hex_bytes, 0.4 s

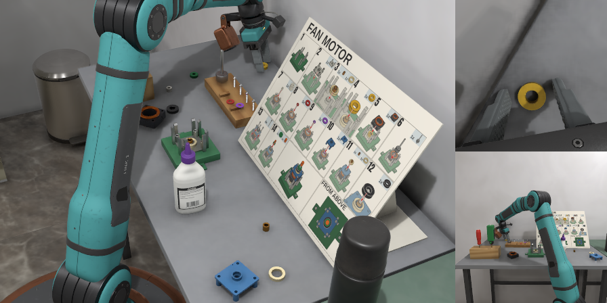R 107 873 1507, 24 97 -9, -37 0 -93, 51. Camera 889, 0 62 78, 100 0 0

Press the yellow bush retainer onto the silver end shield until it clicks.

8088097FD800800800D6E
